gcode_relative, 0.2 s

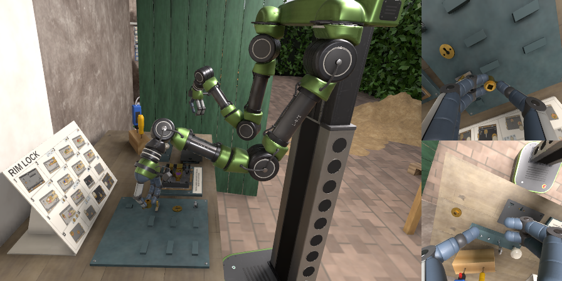R 325 -470 182, 0 0 -100, -26 97 0, 37, tips 0 -28 130, 12 27 131, -12 27 130. L 614 164 84, 3 0 -100, 70 72 2, 14, tips 0 16 145, 12 -14 146, -12 -15 146. Base. Camera 639 960 616, -25 -89 -37, -97 25 6

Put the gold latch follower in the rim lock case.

T1 G91 G1 X0.0 Y0.0 Z0.0 A0.0 B0.0 C0.0 S37.1
T2 G91 G1 X-21.6 Y-38.6 Z-0.4 A0.2 B-0.5 C-8.0 S0.0
